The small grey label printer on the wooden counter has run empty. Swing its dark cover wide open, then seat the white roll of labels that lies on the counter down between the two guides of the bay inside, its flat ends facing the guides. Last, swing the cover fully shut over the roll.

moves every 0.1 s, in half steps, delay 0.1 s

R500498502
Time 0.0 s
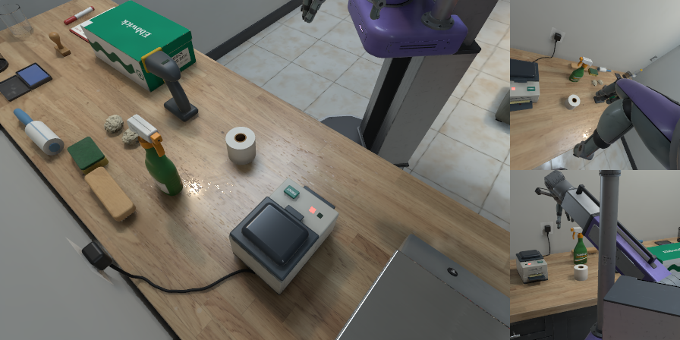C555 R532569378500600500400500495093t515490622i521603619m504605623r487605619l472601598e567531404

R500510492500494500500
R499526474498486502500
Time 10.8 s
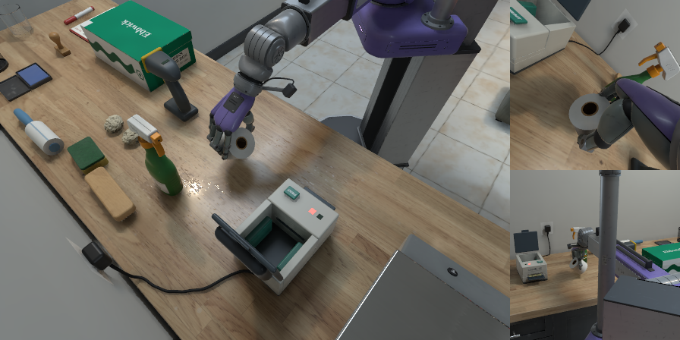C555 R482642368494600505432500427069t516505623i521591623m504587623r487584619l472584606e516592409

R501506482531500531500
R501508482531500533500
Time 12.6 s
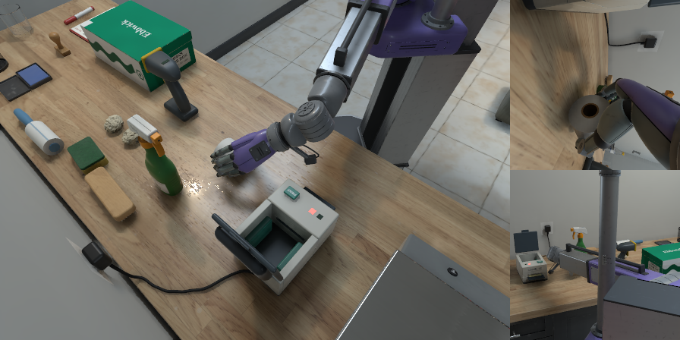C555 R480650362446567551432500427081t516498622i521597621m504592623r487589619l472589604e536611381

Rt500498500i500499500m500504500r500504500l500503499
Rt500499500r500507500l500506498
Rt499500500i500501500m500503500r500507500l500506497
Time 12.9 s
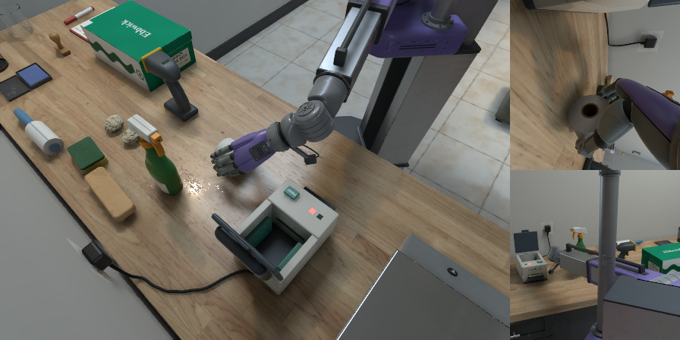C555 R480650362446567551432500427082t516498622i521595622m504593623r487590619l472590604e536611381

R502482502500498500500t499499500i500503499m500504500r500506500l500506497
R502460504500494500500r500504500
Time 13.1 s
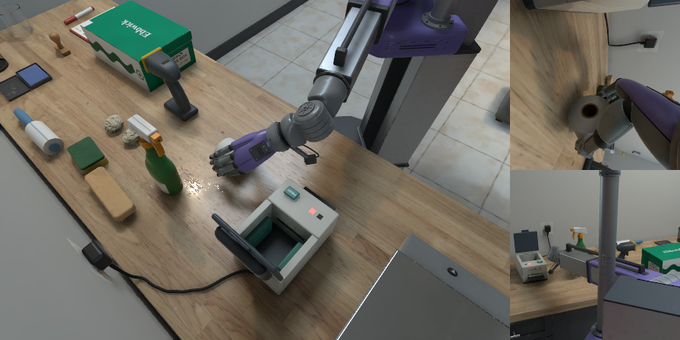C555 R480650362446567551432500427084t516497622i521596621m503596623r487595619l472594602e536611381

R504446510500484498500
R507444518500474494500
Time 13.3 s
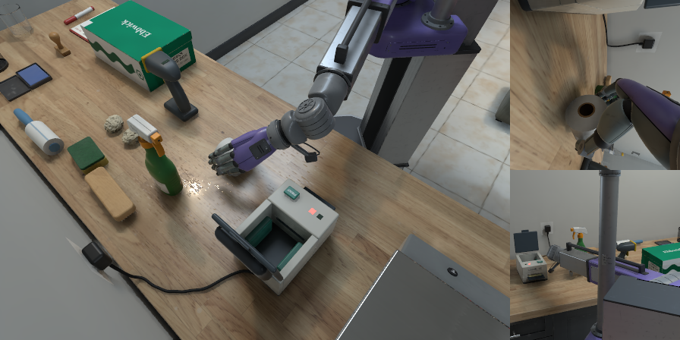C555 R480647362445567550433501426087t515496622i521598621m503598623r487599619l472597601e536608382

R511454525500466492500
R511462525500460490500
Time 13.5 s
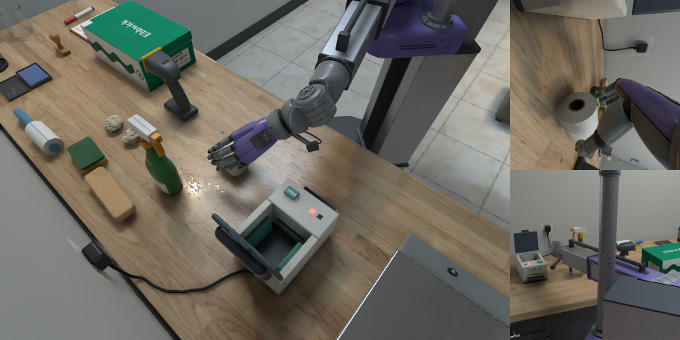C555 R481642364442568546439502421088t515496622i521598621m503599623r487599619l472598600e536603387

R509476520500458490500
R505484516498460490500
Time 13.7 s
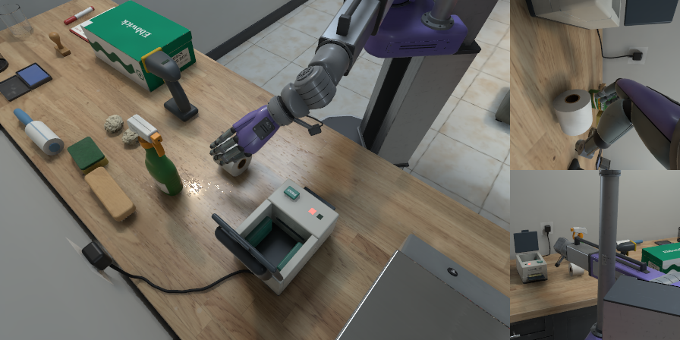C555 R482639365439569539449504414088t515496622i521598621m503599623r487599619l472598600e536599394

R504492510498460490500
R500494508498460490500
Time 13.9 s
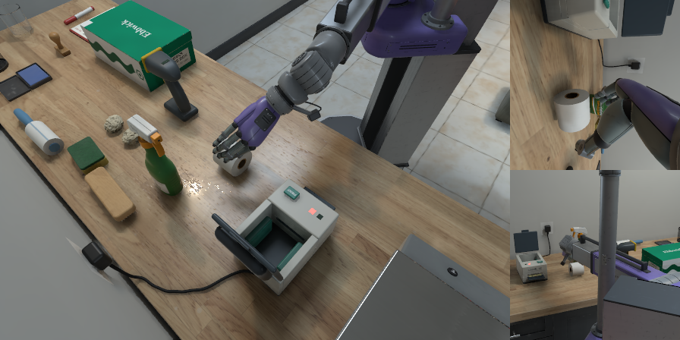C555 R482637366437571530462505408088t515496622i521598621m503599623r487599619l472598600e535597400

R500496506500458490500
R500498508500458490500
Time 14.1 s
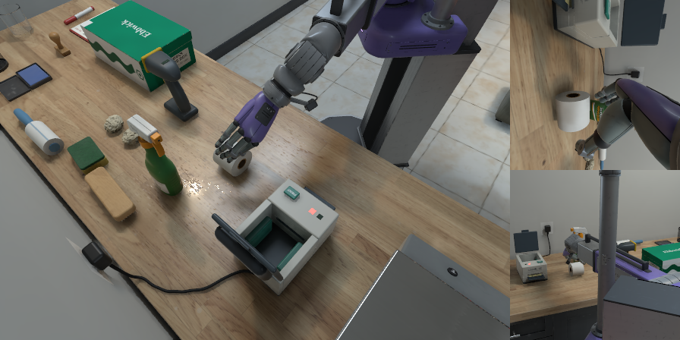C555 R483637367435573522475506403088t515496622i521598621m503599623r487599619l472598600e533595405

R500498508500458490500
R498498506498460490500
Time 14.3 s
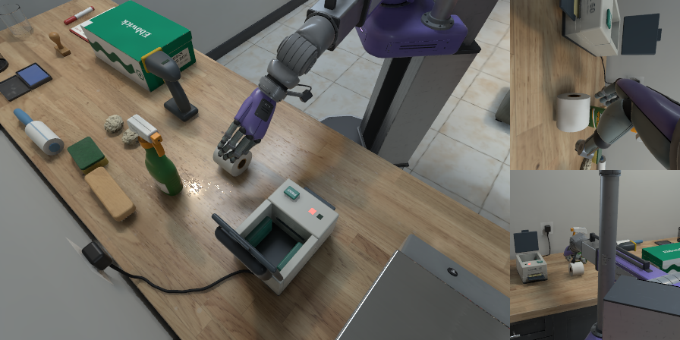C555 R483637367435575513488507401088t515496622i521598621m503599623r487599619l472598600e530594409

R498498506498460490500
R498500506500460490500
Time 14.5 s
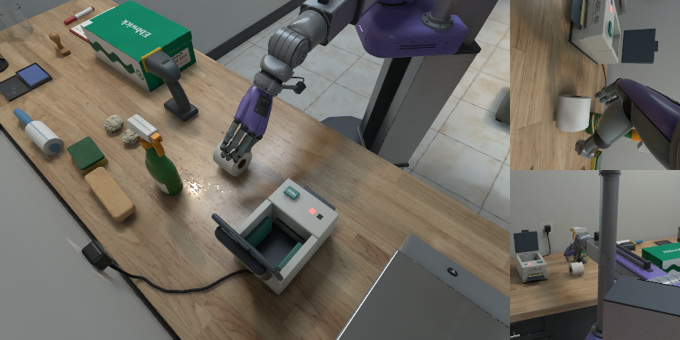C555 R482637367436577504502507400088t515496622i521598621m503599623r487599619l472598600e526594413

R498500506500458490500
R498500506500458490500
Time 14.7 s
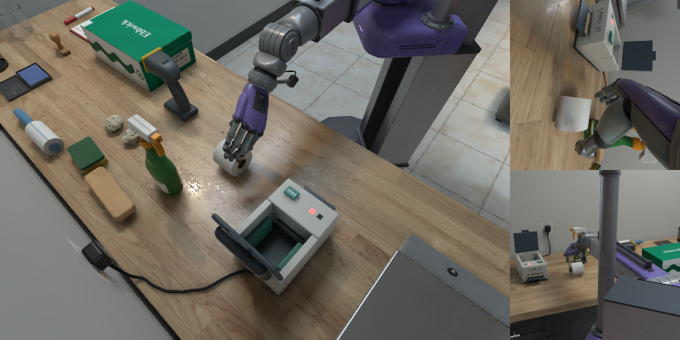C555 R482637367438579496515507401088t515496622i521598621m503599623r487599619l472598600e522593416

R498502504501458488500
R498504504501458488500
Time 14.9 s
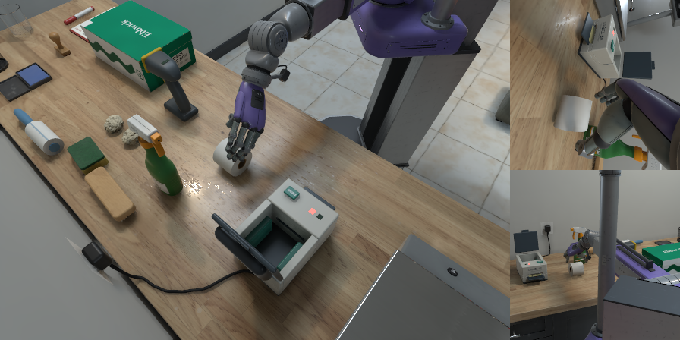C555 R482637367441580490525507404088t515496622i521598621m503599623r487599619l472598600e518593418

R498504504501458488500
R498504506500458490500
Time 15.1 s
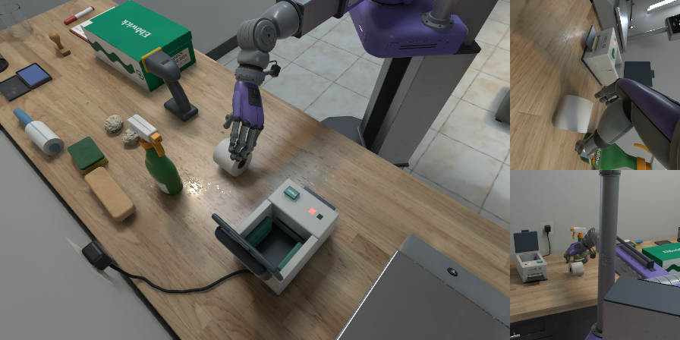C555 R482637367447582481542506409088t515496622i521598621m503599623r487599619l472598600e512592419

R498504506500458490500
R498504504500458490500
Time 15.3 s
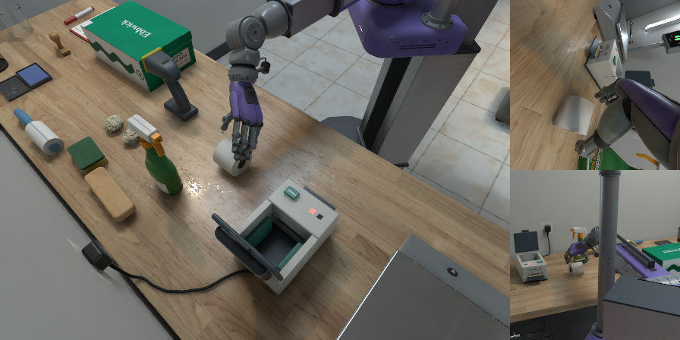C555 R482638367452584473554504416088t515496622i521598621m503599623r487599619l472598600e507592420

R498502504500464490500
R498502504500472492500
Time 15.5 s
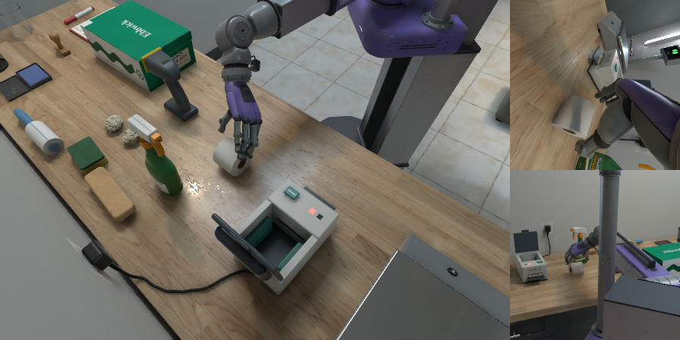C555 R482638367458585467565503424088t515496622i521598621m503599623r487599619l472598600e501593420

R498502504500484494500
hold
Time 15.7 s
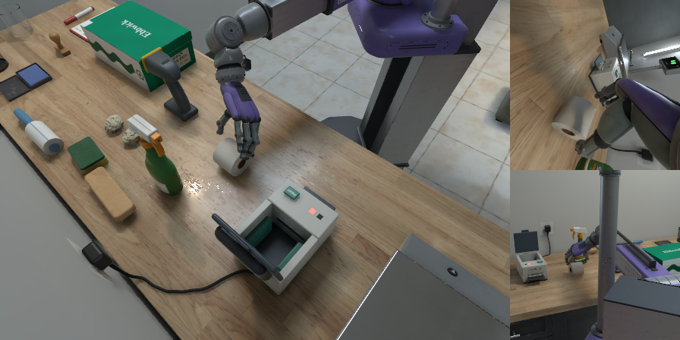C555 R482638367464586463572501431088t515496622i521598621m503599623r487599619l472598600e497593419

hold
hold
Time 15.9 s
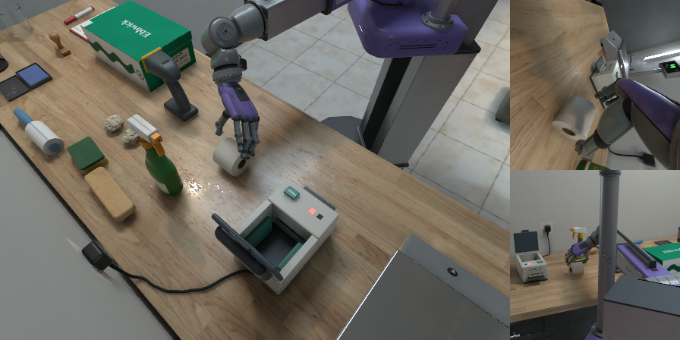C555 R482639367466586462575500433088t515496622i521598621m503599623r487599619l472598600e495593419

hold
hold
R504498502
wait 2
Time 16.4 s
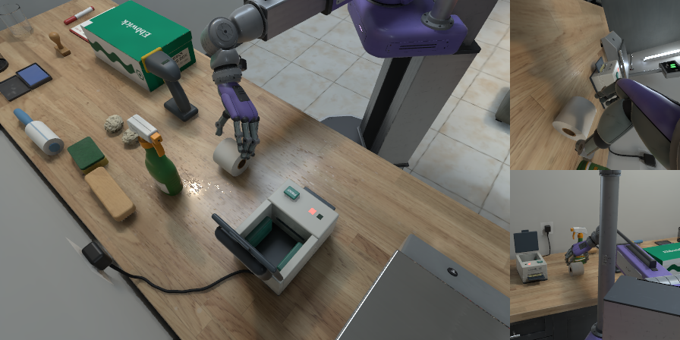C555 R482639367467586462575500433088t515496622i521598621m503599623r487599619l472598600e495593419

hold
R502508502t500503500i500498501m501498500r500497500l500498501
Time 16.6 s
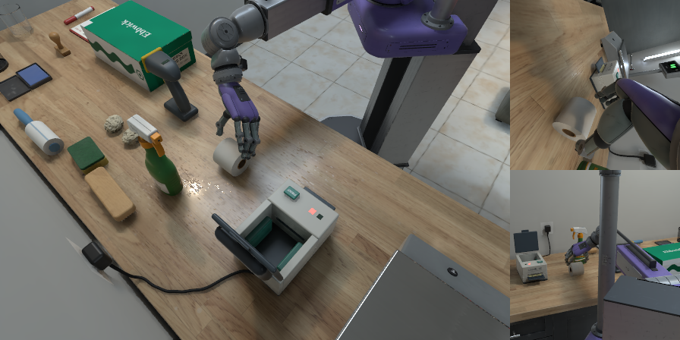C555 R482639367467586462575500433088t515496622i521598621m503599623r487599619l472598600e495593419

R502516504t500506500i500495501m501494500r500494500l500496502
R502520506t500509500i500492502m500491500r500491500l500493503
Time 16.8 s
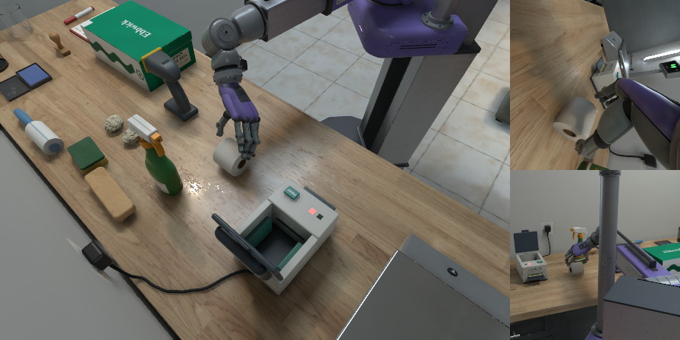C555 R482640367467586462575500433085t515497622i521597621m504598623r487598619l472597601e495594419

R502516508500502500500t500511500i500490502m500490500r500490500l500492503
R502510506t500511500i500491501m500489500r500489500l500491503
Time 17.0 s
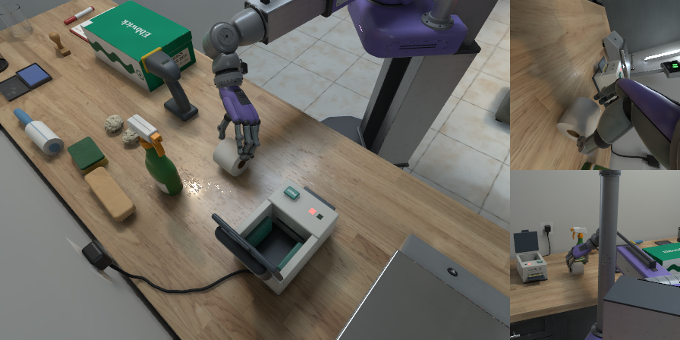C555 R482642368467587462575500433077t515501622i521593622m504593623r487593619l472594602e495596419

Rt500509500i500494500m500490500r500495500l500493502
Rt500501501i500496500m500495500r500495500l500494502
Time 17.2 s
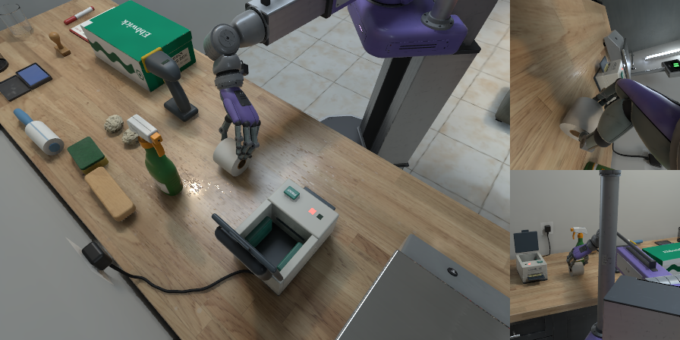C555 R483643368466587463574500433064t515508622i521587623m504587623r487587619l472588604e496597420

Ri500499500m500499499r500496500
Rt501510499i500495500m500497499r500497500
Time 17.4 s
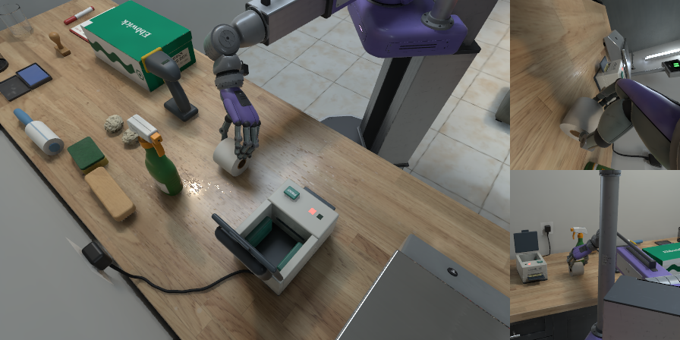C555 R483643368466587463574500433062t515508623i521585623m504585623r487583619l472583606e496597420

R502482500t501520497i500491500m500495499
R502454498t501521497i500490501m500494500
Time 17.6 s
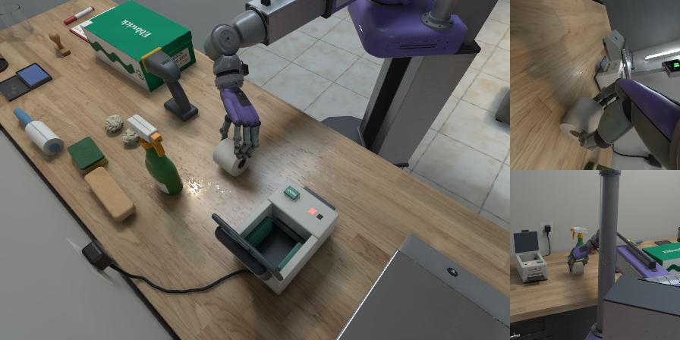C555 R482643368466587463574500433060t515509622i521585623m504585623r487581619l472582606e496597420

R509424484t501523496i499484500m500489499r500499500l500499500
R520406461m500487499r500495500l500496501
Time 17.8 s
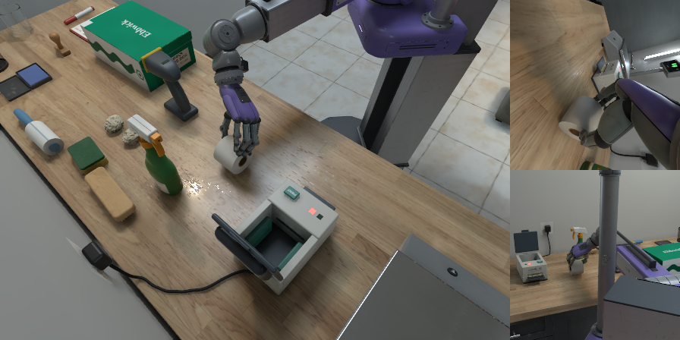C555 R483638368466587463574500433059t516511622i521586623m504585623r487581619l472582606e496594419

R531406435m500488499
R536410420i500486499m500490498
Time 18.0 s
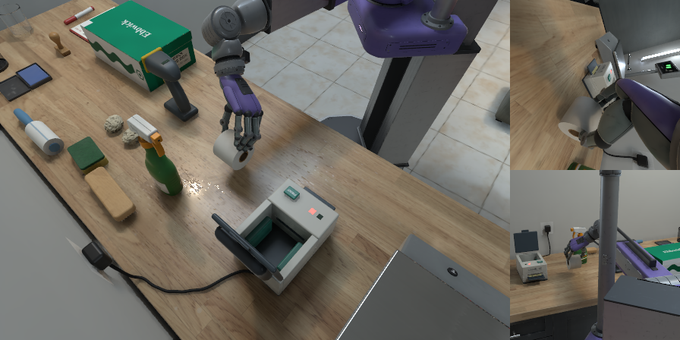C555 R485630363466587463574500433059t516510623i521583623m504583623r487578620l472580607e497587417

R540422412
R542434408
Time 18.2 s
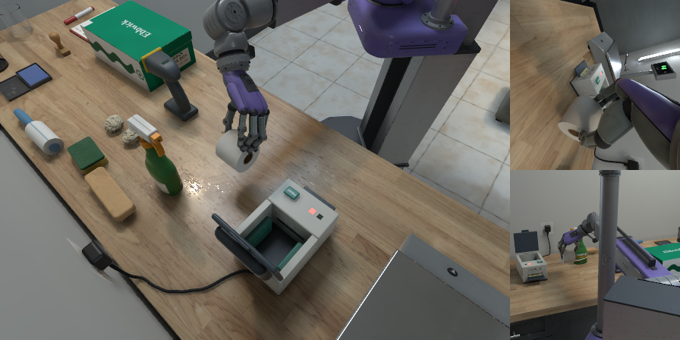C555 R488621355466587463574500433059t516510623i521583623m504583623r487577620l472578607e499580410

R545452400
R547468394
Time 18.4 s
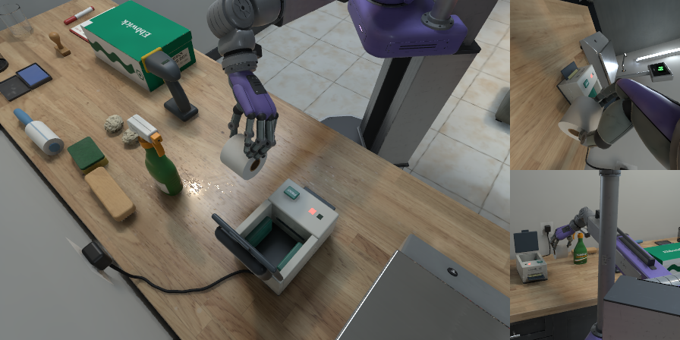C555 R492616346466587464574500433059t516510623i521584623m504584623r487576620l472578607e502575402

R549482390500502500500t499522496
R553488386
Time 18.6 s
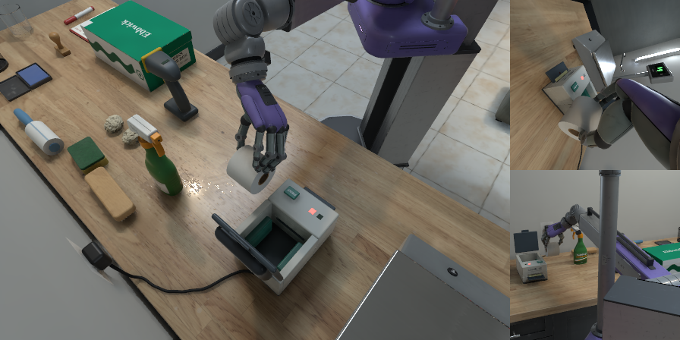C555 R496614335466587464574500433059t516510623i521584623m504584623r487576620l472578607e505572392

R551496390
R545504400t499521496i500487500m501491499
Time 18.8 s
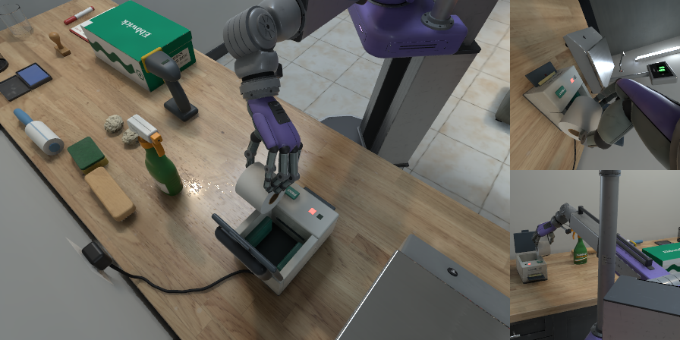C555 R501613324466587465573501432059t516510623i521584623m504584623r487576620l472578607e509571382

R534520421t499520496
R520538451
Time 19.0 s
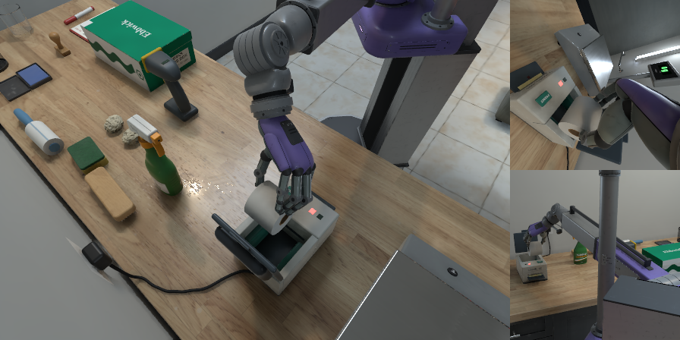C555 R505614315466587465573501432059t515510623i521584623m504584623r487576620l472578607e512571373

R507548476t500520496m500490499
R502544492t500522495i499485499m500489498
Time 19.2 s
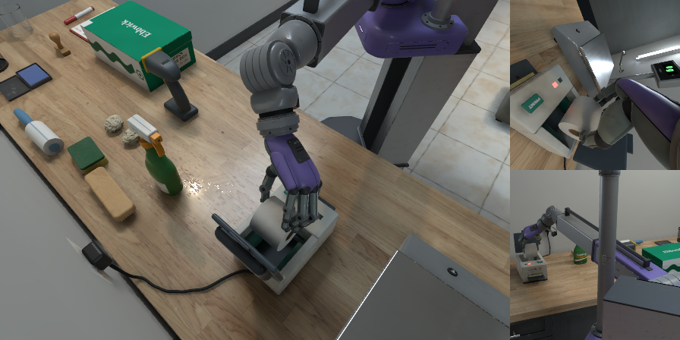C555 R507618310466587465573501432059t515511623i522584623m505585623r487576620l472578607e514574367

R500530498
Rt500523495
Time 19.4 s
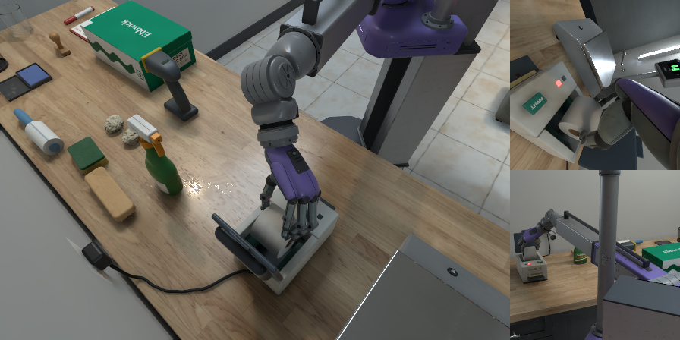C555 R506622309466587464573500432059t515511623i522584623m505585623r487576620l472578607e514578366

Rt500522495
Rt500521496i499486500
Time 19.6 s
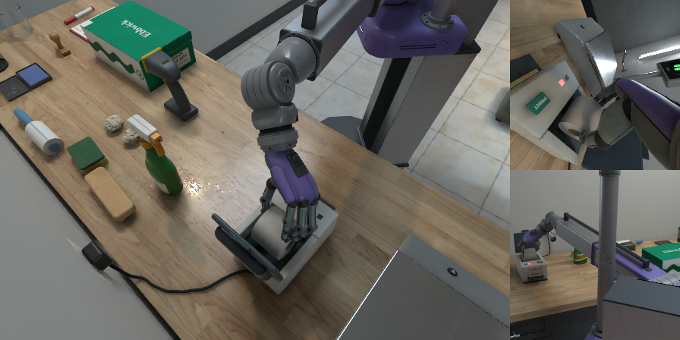C555 R507624309466587464573500432059t515511623i521584623m505585623r487576620l472578607e514580366

Rt500520496i499487500m500490499
Rt500519496
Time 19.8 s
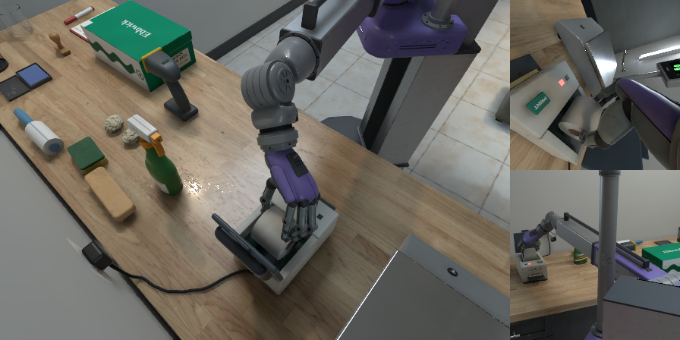C555 R506624309466587464573500432059t515511623i521584623m505585623r487576620l472578607e514580366

Rt500520496
Rt500521496i500485500
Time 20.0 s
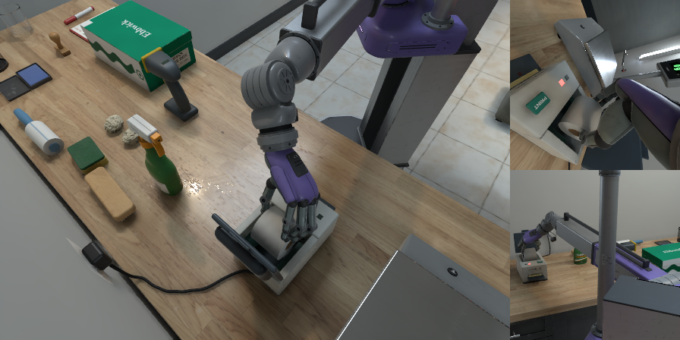C555 R506624309466587464573500432059t515511623i521584623m504585623r487576620l472578607e514580366

R500494504
hold
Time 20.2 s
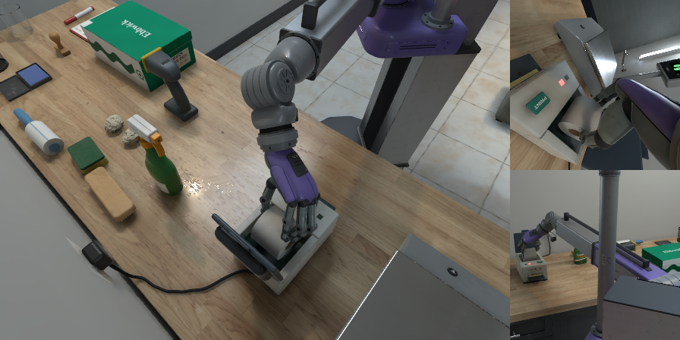C555 R506624309466587464573500432059t515511623i521584623m504585623r487576620l472578607e514580366

Rt501522495i499485499m500489498
Rt501523495
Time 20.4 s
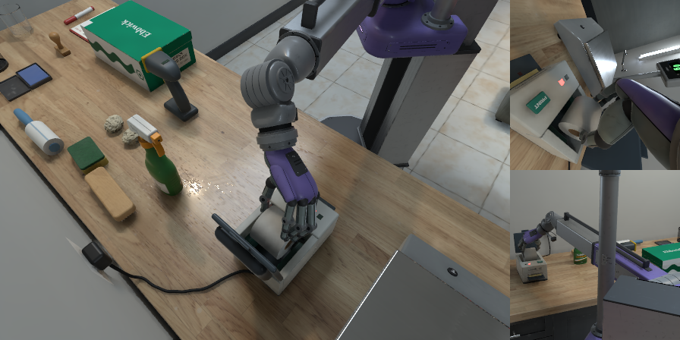C555 R506624309466587464573500432059t515511623i522584623m504585623r487576620l472578607e514580366

hold
Rt500522495
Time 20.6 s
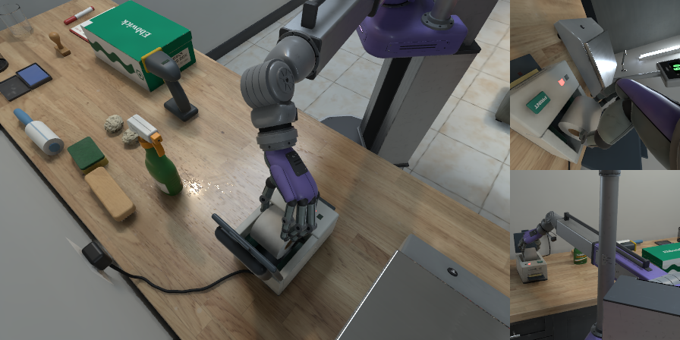C555 R506624309466587464573500432059t515511623i521584623m504584623r487576620l472578607e514580366

R500498500
R498502500t500520496i500486500
R498506500
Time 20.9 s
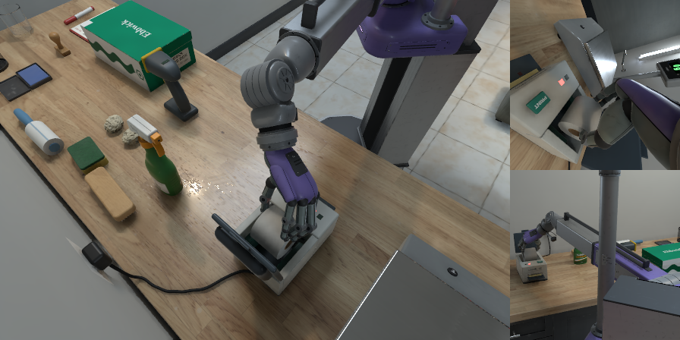C555 R506624309466587464573500432059t515511623i521584623m504584623r487576620l472578607e514580366

R498512500t500519496m500490499
R500518502t500520496
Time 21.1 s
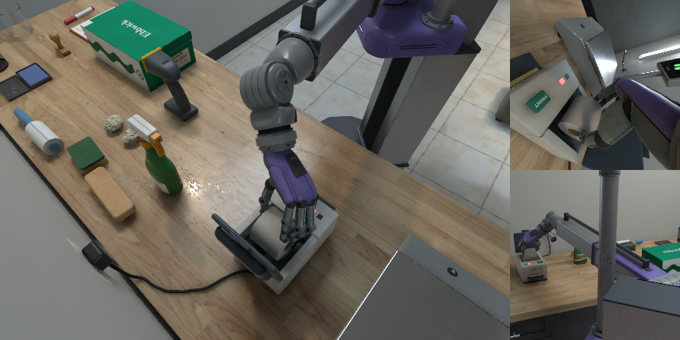C555 R506624309466587464573500432059t515511623i522584623m504585623r487576620l472578607e513580366

R500526502t500521495m500489498
R500536502t500522495i499485499
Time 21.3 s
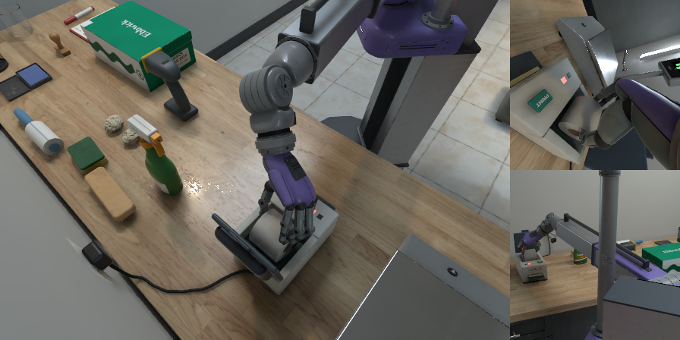C555 R506626309466587464573500432059t515511623i522584623m504585623r487576620l472578607e513582365

R500542502
R502542502
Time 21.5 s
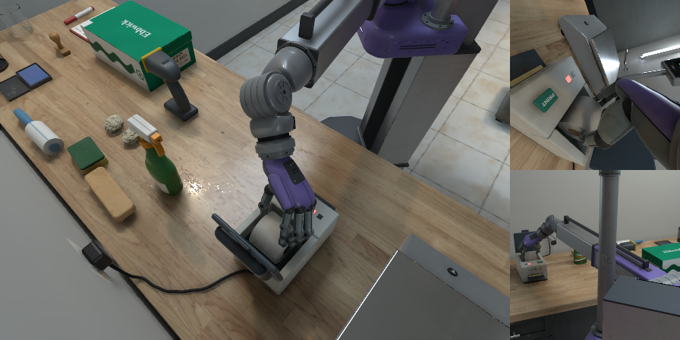C555 R506630309466587464573500432059t515511623i521584623m504585623r487576620l472578607e513585365

R502538502498502500500t500516498i500489500m500492499
R502524502t500506500i500496501m500497500
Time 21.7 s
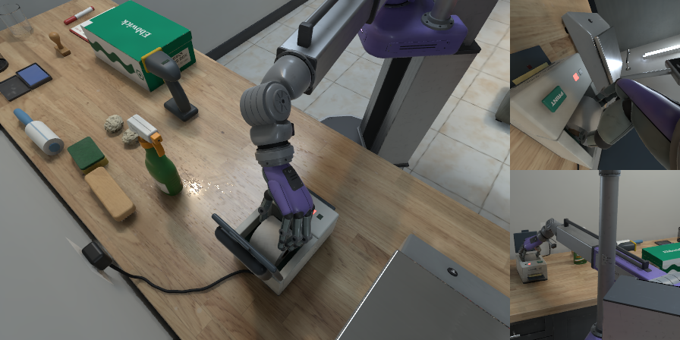C555 R505634309466587464573500432059t515511623i521584623m504585623r487576620l472578607e513589365

R502510502t500499500i500501500m500501500
Rr500501500l500501500
